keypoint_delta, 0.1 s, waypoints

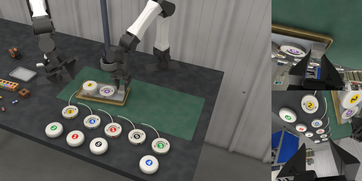R -297 756 899, 50 80 -34, 55 0 83, 75. L -66 910 1027, -13 87 -47, 97 2 -23, 34. Camera 944, 0 67 75, 100 0 0

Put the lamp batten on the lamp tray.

R500500499500500502500500502 L499512500490500501509500496
